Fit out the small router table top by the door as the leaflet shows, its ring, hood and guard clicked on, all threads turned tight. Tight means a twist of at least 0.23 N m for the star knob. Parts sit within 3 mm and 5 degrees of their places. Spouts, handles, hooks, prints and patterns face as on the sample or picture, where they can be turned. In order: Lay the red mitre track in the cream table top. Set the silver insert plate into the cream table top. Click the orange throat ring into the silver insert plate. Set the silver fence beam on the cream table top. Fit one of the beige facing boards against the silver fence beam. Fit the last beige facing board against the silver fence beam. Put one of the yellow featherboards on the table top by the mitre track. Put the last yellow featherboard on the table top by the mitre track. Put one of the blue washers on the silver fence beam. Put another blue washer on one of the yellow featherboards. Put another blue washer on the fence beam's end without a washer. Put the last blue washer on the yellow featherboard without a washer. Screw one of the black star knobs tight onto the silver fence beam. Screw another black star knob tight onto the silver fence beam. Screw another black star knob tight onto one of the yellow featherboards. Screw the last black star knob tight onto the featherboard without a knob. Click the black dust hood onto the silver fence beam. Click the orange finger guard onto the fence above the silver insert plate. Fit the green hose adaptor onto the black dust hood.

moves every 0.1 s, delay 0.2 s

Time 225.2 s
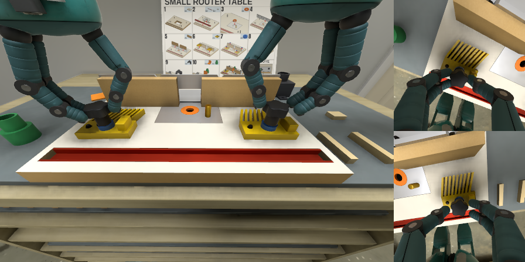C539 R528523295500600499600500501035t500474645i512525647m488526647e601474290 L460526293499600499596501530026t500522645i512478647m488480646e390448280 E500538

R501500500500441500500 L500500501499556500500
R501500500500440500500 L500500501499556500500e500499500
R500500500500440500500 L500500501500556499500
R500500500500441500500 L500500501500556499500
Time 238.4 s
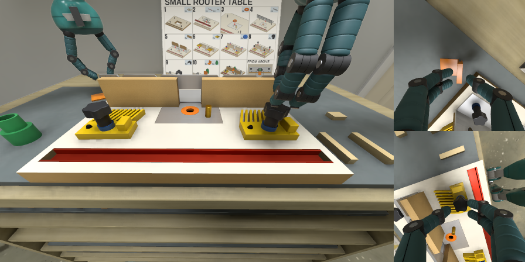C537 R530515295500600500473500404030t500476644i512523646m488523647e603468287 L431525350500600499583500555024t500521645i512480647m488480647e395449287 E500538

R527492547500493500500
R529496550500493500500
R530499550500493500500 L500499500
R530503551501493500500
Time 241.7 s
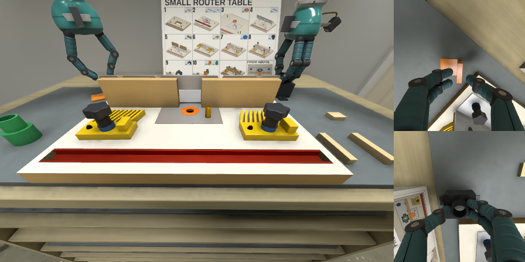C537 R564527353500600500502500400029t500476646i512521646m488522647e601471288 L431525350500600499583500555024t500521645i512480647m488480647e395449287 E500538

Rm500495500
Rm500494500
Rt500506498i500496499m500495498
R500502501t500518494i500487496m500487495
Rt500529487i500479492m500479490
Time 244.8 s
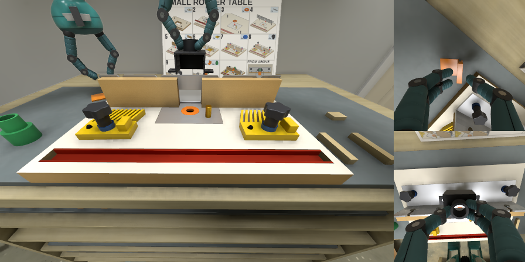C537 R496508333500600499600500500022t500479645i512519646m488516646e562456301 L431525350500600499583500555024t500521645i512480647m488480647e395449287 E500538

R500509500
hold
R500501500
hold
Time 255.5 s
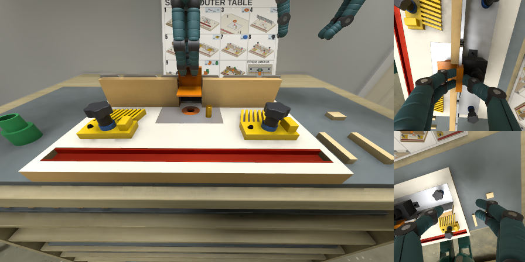C539 R550503332500600500597500478060t500461645i512538646m488538647e608456286 L493519323499600497498503600005t500512645i512489646m488489646e427440296 E500538

hold
L500513500
hold
L500514500
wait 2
L499510500
L499506500
L500502500
L500499500
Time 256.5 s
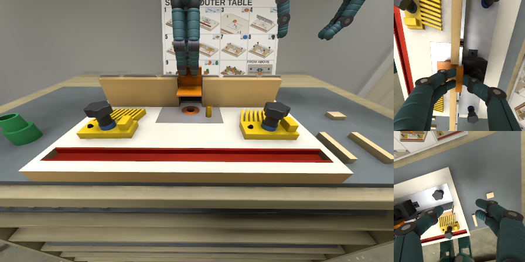C539 R550503332500600500597500478060t500461645i512538646m488538647e608456287 L493518323500600497498503600005t500511644i512489646m488489646e427440296 E500538

L500498500
hold
hold
hold
Lt500478488i500519491m500518492
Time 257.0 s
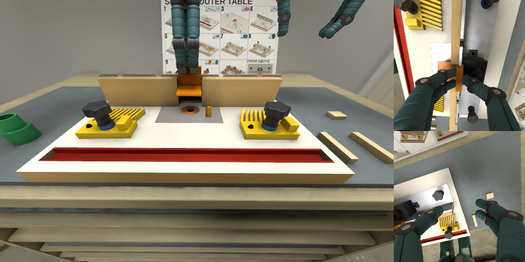C537 R552500331500600500597500475060t500461645i512538646m488538647e609453283 L494515323499600497501503600005t500512645i512489647m488489646e428437297 E500538

Lt500492497i500507498m500506498
Lt500501500i500499500m500499500
Lt500502500i500498500m500498500
Lt500503499i500497499m500497499
Li500497499m500497499
Lt500502500
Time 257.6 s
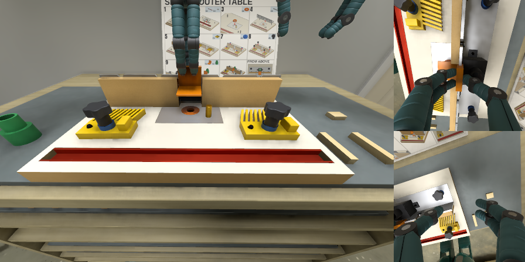C537 R552500331500600500597500475060t500461645i512538646m488538647e609453283 L495515323499600497501503600010t500514645i512487647m488487647e428437297 E500538

Li500497500m500498500
hold
L500496500t500501500
L499489499t500501500
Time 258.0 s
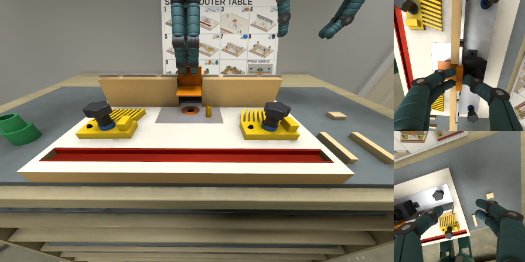C537 R552500331500600500597500475060t500461645i512538646m488538647e609453283 L495515323499600497501503600015t500516645i512484646m488484646e428437297 E500538

L497481499500499500500m500499501e497486495
L493477497500497500500t500505501i500496500m500495501
L481480494500492500500t500509501i500492500m500491501
L467488489500487500500m500492500
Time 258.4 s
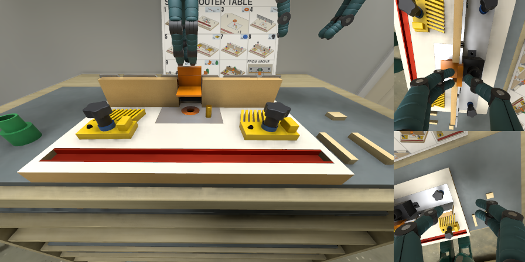C537 R552500331500600500597500475060t500461645i512538646m488538647e608453283 L494509322499600497500503600017t500517645i512483647m488483646e427434296 E500538

L455494486500483500500
L447499483500480500500
L444504482500479500500
L443507481500478500500
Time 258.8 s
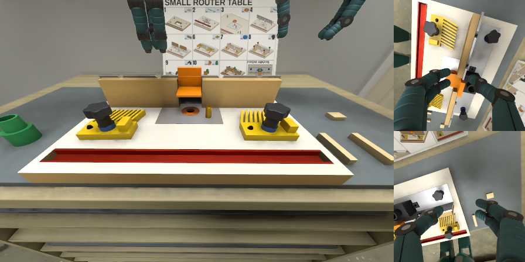C537 R552500331500600500597500475060t500461645i512538646m488538647e608453283 L478504317500600498479502598033t500526646i512476647m488475647e414428291 E500538

L443510482500478500500e454499466
L444511482500478501500e456503464
L445513482500479501500e460507463
L445515482500479501500
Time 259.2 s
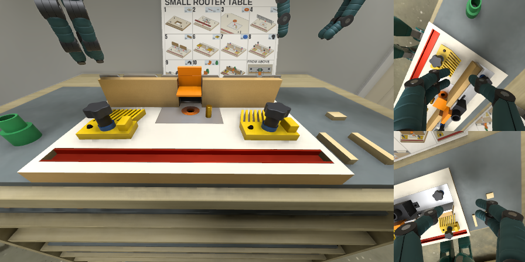C537 R552500331500600500597500475060t500461645i512538646m488538647e609453283 L453507309501600499448502585034t500526646i512475647m488475647e392428277 E500538

L447519483500479501500
L450521484500481501500
L459521487500484500500
L469520490500488500500
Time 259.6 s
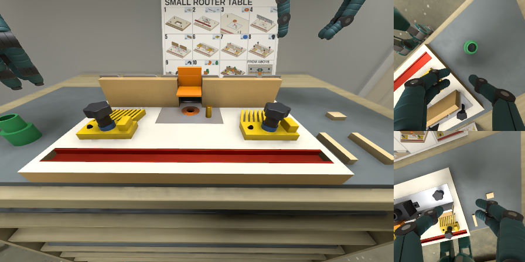C537 R552500331500600500597500475060t500461645i512538646m488538647e609453283 L430514301500600499424501565034t500526646i512475647m488475647e375432260 E500538

L481517494500493501500
L492513497500497501500
L498507499
L499502501500500500500
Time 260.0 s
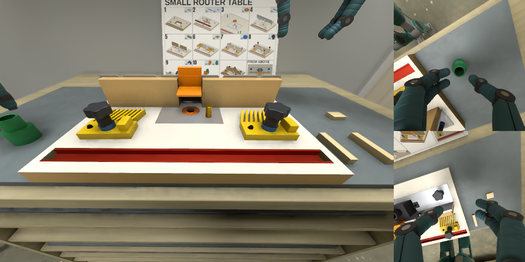C537 R552500331500600500597500475060t500461645i512538646m488538647e609453283 L418522297500600499415500552034t500526646i512475647m488475647e369436250 E500538

hold
L500500500
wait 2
L501504500
L501509499
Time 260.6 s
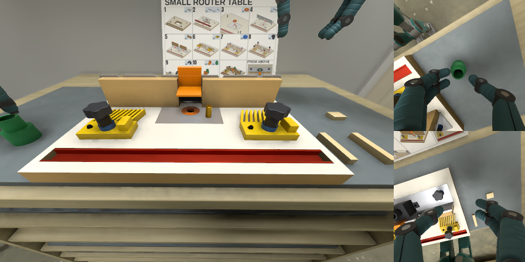C537 R552500331500600500597500475060t500461645i512538646m488538647e608453283 L418524297500600499414500552034t500526646i512475647m488475647e368437250 E500538

L501514499
L501515500
L500513500
L500510500
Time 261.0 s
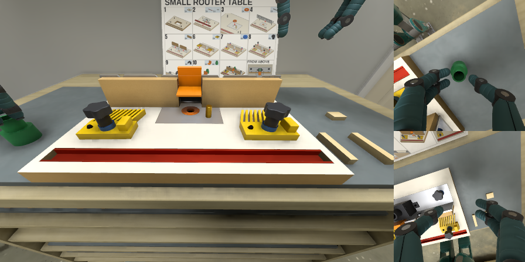C537 R552500331500600500597500475060t500461645i512538646m488538647e608453283 L418527297500600499414500552034t500526646i512475647m488475647e369437251 E500538

Le502499503
hold
hold
Lt500495500i500504500m500504500
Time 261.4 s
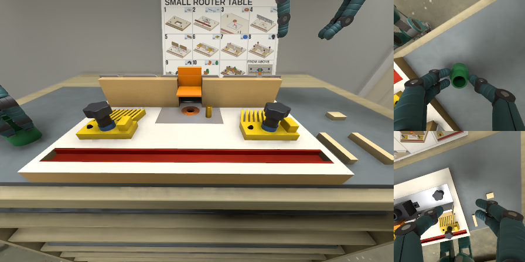C537 R552500331500600500597500475060t500461645i512538646m488538647e608453283 L418531297500600499414500552034t500526646i512475647m488475647e369438253 E500538

Lt500494500i500505500m500505500
Lt500494500i500505500m500505500
Lt500494500i500505500m500505500
Lt500494500i500505500m500505500
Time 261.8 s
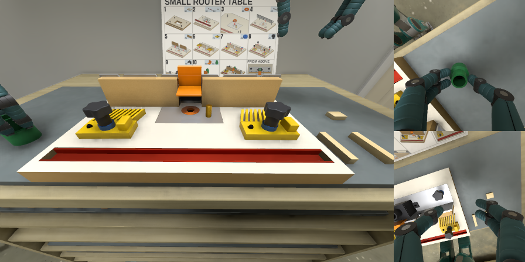C537 R552500331500600500597500475060t500461645i512538646m488538647e609453283 L418531297500600499414500552028t500523646i512477647m488477647e369438253 E500538

Lt500499500i500501500m500505500
Lt500500499m500502500
L499501500t500486495i500510497m500509497
Lt500475488i500518493m500516493
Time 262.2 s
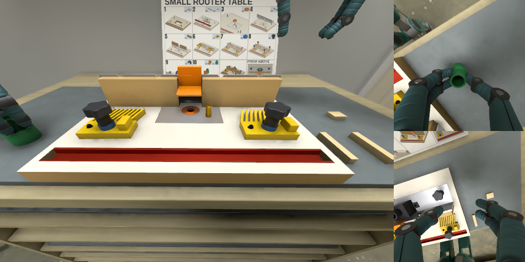C537 R552500331500600500597500475060t500461645i512538646m488538647e608453283 L418531297500600499414500552021t500519647i512480647m488482647e369438253 E500538

Lt500475488i500518493m500516493
Lt500477489i500519493m500516493
hold
hold
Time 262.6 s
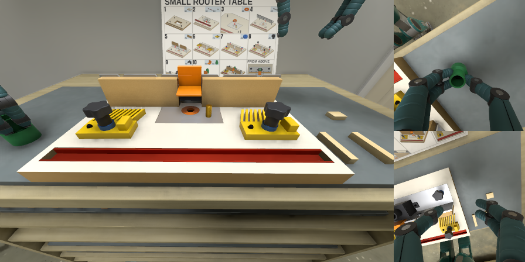C537 R552500331500600500597500475060t500461645i512538646m488538647e608453283 L418531297500600499414500552017t500516645i512481647m488483646e369438253 E500538

L500495500
L501489500
L507480503500499500500
L514473507500498500500
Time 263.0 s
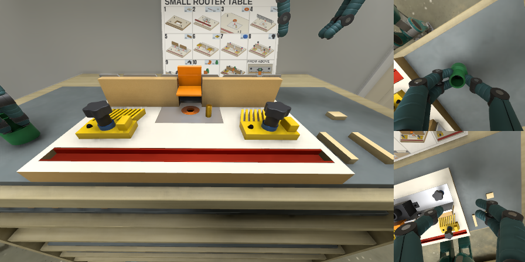C537 R552500331500600500597500475060t500461645i512538646m488538647e609453283 L418530297500600499414500552017t500516645i512481647m488483646e369438252 E500538

L527468512500496500500
L538466517500495500500e520483527
L546467521500494500500
L550469522500494500500
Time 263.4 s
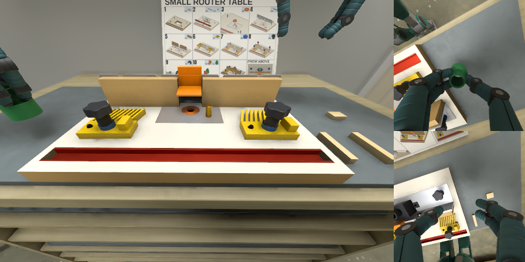C539 R550503332500600500597500478060t500461645i512538646m488538647e608456286 L425520299500600499411500546017t500516645i512481647m488483646e371438252 E500538

L552472523500494500500
L552474523500493500500
L553477524500493500500
L554480524501493500500e548487530
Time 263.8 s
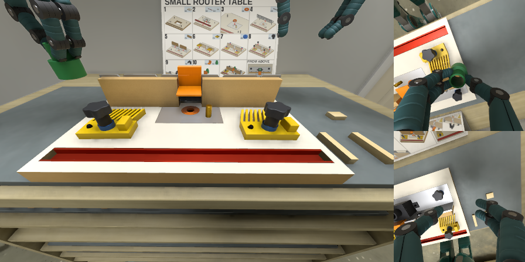C537 R552500331500600500597500475060t500461645i512538646m488538647e608453283 L448505311499600499408500540017t500516645i512481647m488483646e385427271 E500538

L555483525501493500500e551489527
L556487525500493500500e554494525
L556496525500493500500i500521492m500518493
L553502524501494499500t500476489i500522491m500519492
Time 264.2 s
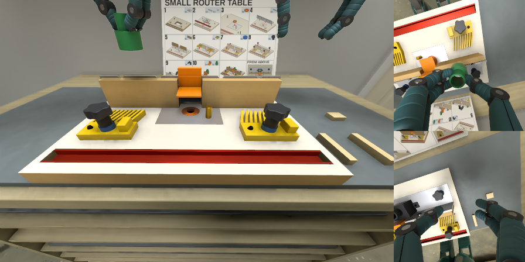C537 R552501331500600500597500475060t500461645i512538646m488538647e608453283 L472497322499600500404499529017t500516645i512481647m488483646e406423284 E500538

L542513519501495499500t500475487i500523490m500520491
L528524513501496500500t500472485i500525488m500522490
L514523507t500471484i500526488m500523489
L505515503m500523490
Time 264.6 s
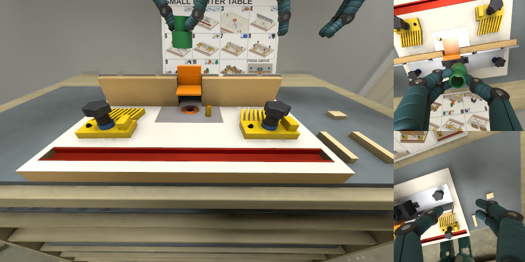C537 R552500331500600500597500475060t500461645i512538646m488538647e608453283 L492499331499600499402499521017t500516645i512481646m488484646e428425293 E500538

L501508501
hold
L499501500
hold
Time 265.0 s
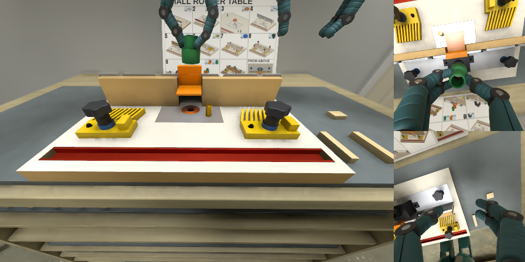C537 R552500331500600500597500475060t500461645i512538646m488538647e609453283 L495505332499600500402499520017t500516645i512481646m488484646e433429296 E500538

L500500500
hold
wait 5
L498501500498499498500
L497503499497499496500
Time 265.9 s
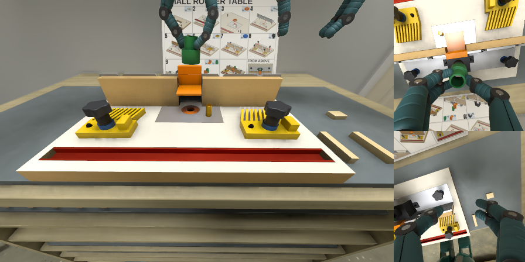C537 R552500331500600500597500475060t500461645i512538646m488538647e609453283 L495505332499600500402499520017t500516645i512481646m488484646e433429296 E500538

L498506499
L500508499499500499500
L500508500
L500508500
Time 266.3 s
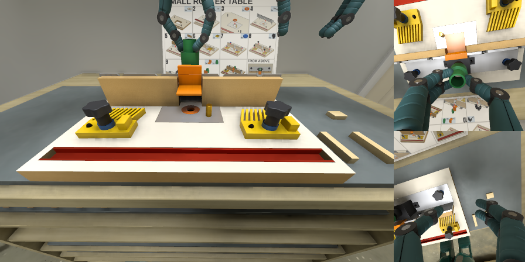C537 R552500331500600500597500475060t500461645i512538646m488538647e609453283 L494507332502600498402503519017t500516645i512481646m488484646e431430296 E500538

L500508500
L500509500
L500509500
L500510500
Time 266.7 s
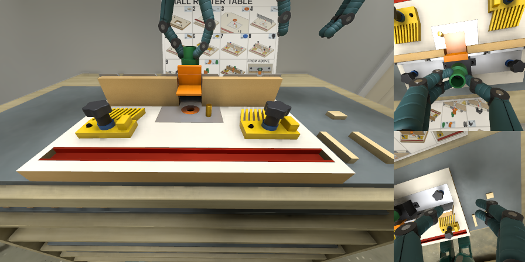C537 R552500331500600500597500475060t500461645i512538646m488538647e609453283 L494510332503600497402503519016t500516645i512481646m488484646e431432297 E500538

L499512500
L499512500
L500512500
L500511500
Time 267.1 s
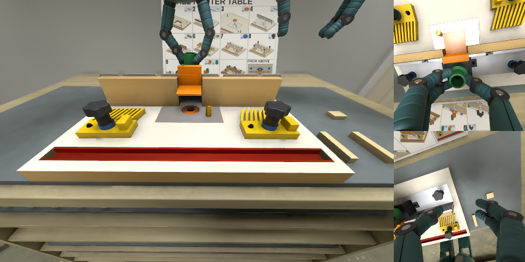C539 R550503332500600500597500478060t500461645i512538646m488538647e608456286 L492516332503600497401503517016t500516645i512481646m488484646e430437295 E500538

L499511500
L499512500t500470483i500524490
L499513500
hold
hold
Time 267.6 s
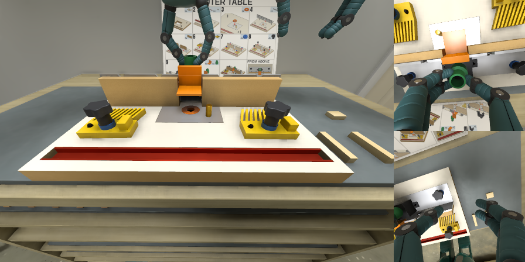C539 R550503332500600500597500478060t500461645i512538646m488538647e608456287 L492517332504600498401504517016t500516645i512482646m488484645e430437296 E500538

L499510500
L499507500
L499504500
L499502500t500477489i500519494m500517494
L499501500t500492497i500507498m500506498
Lt500501500i500499500m500499500
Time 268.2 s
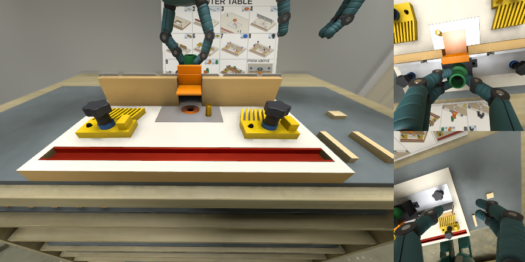C539 R550503332500600500597500478060t500461645i512538646m488538647e608456286 L492516332503600497401503517017t500516645i512481646m488484646e429437296 E500538

Lt500502500i500499500m500498500
Lt500503500i500498500m500498500
Lt500504500i500497500m500497500
hold
Li500497500m500497500
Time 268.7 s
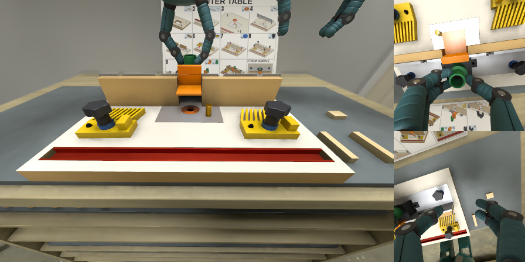C539 R550502332500600500597500478060t500461645i512538646m488538647e608455286 L492516332503600497401503517022t500519645i512479646m488481646e430437296 E500538

hold
Li500497500m500497500
Li500499500
Li500502500
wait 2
L501496500
L500489500
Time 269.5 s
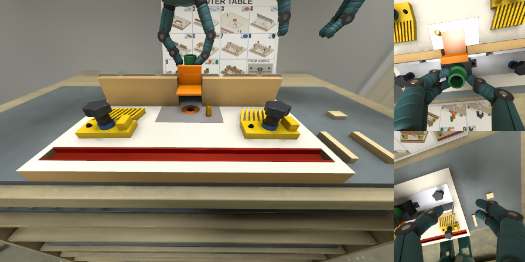C537 R552500331500600500597500475060t500461645i512538646m488538647e609453283 L494514332503600497402503519027t500522645i512476646m488479645e431434297 E500538

L497478500t500501500
L491469500500499501500
L478466500500497501500t500502500
L464469500501496501500t500505500i500496500m500496501
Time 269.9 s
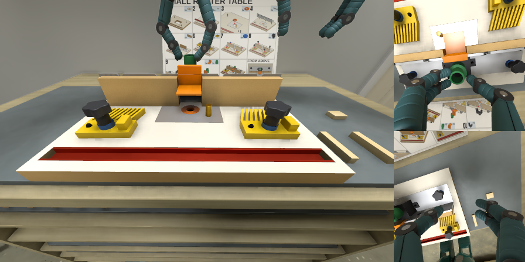C537 R552500331500600500597500475060t500461645i512538646m488538647e608453283 L494509332502600497402503519028t500522645i512477646m488477646e430432296 E500538

L453480501501495501500t500514500i500487500m500487501
L449491501501494502500t500515500i500485500m500485500e463490483
L454502501500495502500m500488500
L464507501500496501500
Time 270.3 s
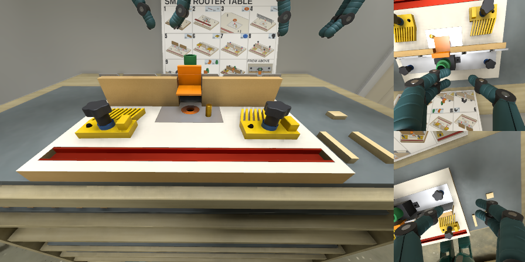C537 R552500331500600500597500475060t500461645i512538646m488538647e608453283 L480496332501600499401501513036t500527645i512474646m488474646e418425291 E500538

L477511500500497501500
L489510500
hold
L499502500
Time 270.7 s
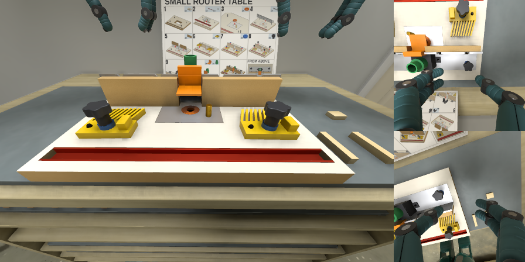C537 R552500331500600500597500475060t500461645i512538646m488538647e609453283 L464498332500600499400500507059t500539645i512463646m488463646e407425286 E500538

hold
hold
hold
hold
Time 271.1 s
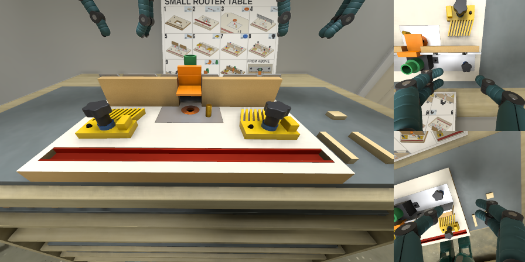C537 R552500331500600500597500475060t500461645i512538646m488538647e608453283 L463500332499600499400499507059t500539645i512462646m488462646e407425286 E500538

hold
hold
hold
hold
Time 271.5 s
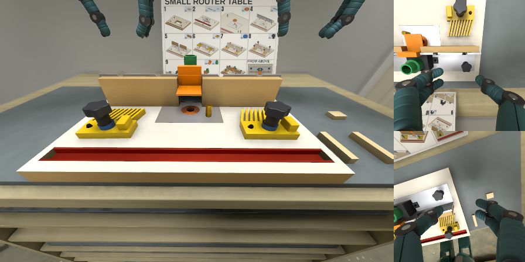C537 R552500331500600500597500475060t500461645i512538646m488538647e609453283 L463500332499600499400499507059t500539645i512462646m488462646e407425286 E500538

hold
hold
hold
hold
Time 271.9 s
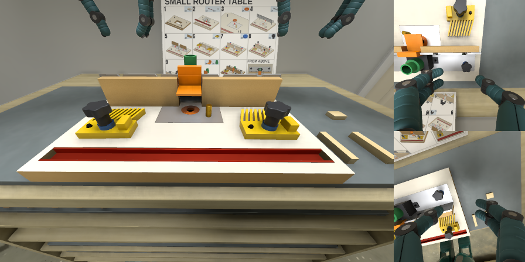C537 R552500331500600500597500475060t500461645i512538646m488538647e609453283 L463500332499600499400499507059t500539645i512462646m488462646e407425286 E500538

done
